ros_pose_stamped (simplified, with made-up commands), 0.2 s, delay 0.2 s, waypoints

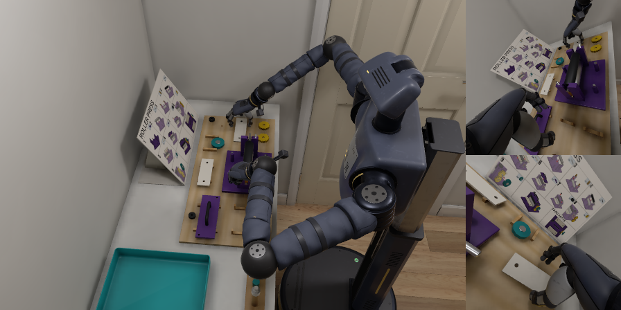R 543 -412 859, 1 -9 -100, 100 10 0, 63, tips 16 9 124, 24 87 126, 6 87 125, -10 40 66, -21 39 60. L 447 25 987, 1 0 -100, -78 62 -1, 46, tips 15 -16 124, 24 -77 125, 6 -77 125, -10 -40 66, -21 -40 59. Base. Camera 293 947 2147, 14 -67 -73, -98 -20 0
right_pose: {position: {x: 0.5429, y: -0.4121, z: 0.8591}, orientation: {x: 0.671, y: 0.740, z: -0.030, w: 0.031}}
right_gripper: {position: 0.0628}
right_thumb: {thumb_x: 0.0155, thumb_y: 0.0089, thumb_z: 0.1243}
right_index: {index_x: 0.0238, index_y: 0.0868, index_z: 0.1257}
right_middle: {middle_x: 0.0062, middle_y: 0.0866, middle_z: 0.1255}
right_ring: {ring_x: -0.0097, ring_y: 0.0402, ring_z: 0.0659}
right_little: {little_x: -0.0215, little_y: 0.0387, little_z: 0.0597}
left_pose: {position: {x: 0.4467, y: 0.0246, z: 0.9865}, orientation: {x: -0.435, y: 0.900, z: -0.003, w: 0.002}}
left_gripper: {position: 0.0460}
left_thumb: {thumb_x: 0.0153, thumb_y: -0.0163, thumb_z: 0.1241}
left_index: {index_x: 0.0240, index_y: -0.0771, index_z: 0.1255}
left_middle: {middle_x: 0.0061, middle_y: -0.0775, middle_z: 0.1250}
left_ring: {ring_x: -0.0096, ring_y: -0.0400, ring_z: 0.0661}
left_little: {little_x: -0.0211, little_y: -0.0396, little_z: 0.0594}
base: {forward: 0.0000, left: 0.0000, turn_left: 0.000}

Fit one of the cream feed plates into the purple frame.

right_pose: {position: {x: 0.5429, y: -0.4123, z: 0.8490}, orientation: {x: 0.667, y: 0.744, z: -0.026, w: 0.030}}
right_gripper: {position: 0.0582}
right_thumb: {thumb_x: 0.0155, thumb_y: 0.0090, thumb_z: 0.1243}
right_index: {index_x: 0.0235, index_y: 0.0843, index_z: 0.1256}
right_middle: {middle_x: 0.0062, middle_y: 0.0850, middle_z: 0.1255}
right_ring: {ring_x: -0.0098, ring_y: 0.0393, ring_z: 0.0649}
right_little: {little_x: -0.0213, little_y: 0.0386, little_z: 0.0597}
left_pose: {position: {x: 0.4465, y: 0.0249, z: 0.9868}, orientation: {x: -0.438, y: 0.899, z: -0.003, w: 0.001}}
left_thumb: {thumb_x: 0.0154, thumb_y: -0.0145, thumb_z: 0.1238}
left_index: {index_x: 0.0240, index_y: -0.0770, index_z: 0.1254}
left_middle: {middle_x: 0.0066, middle_y: -0.0779, middle_z: 0.1250}
left_little: {little_x: -0.0217, little_y: -0.0397, little_z: 0.0589}
base: {forward: 0.0000, left: 0.0000, turn_left: -0.001}
